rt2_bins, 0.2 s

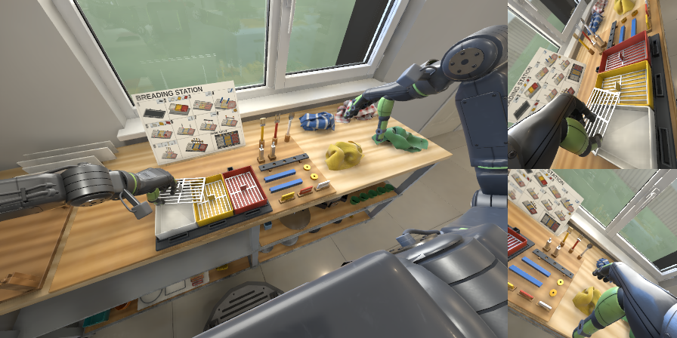R 373 -465 1094, 0 0 -100, 100 0 0, 96, tips 15 -12 123, 21 106 124, 4 106 125, -13 107 122, -28 104 102. L 456 125 920, 11 10 -99, -65 76 0, 13, tips 14 -27 124, 15 -66 125, 6 -44 74, -10 -40 66, -22 -39 60. Base. Camera 95 -29 1372, 62 -23 -75, -35 -94 0

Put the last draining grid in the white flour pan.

0 128 128 128 128 128 128 0 128 128 128 128 128 128 128 128 128 128 128 128 128 128 128 129 128 132 122 135 94 222 128 128 128 128 128 128 128 128 128 128 128 128 128 128 128 128 128 128
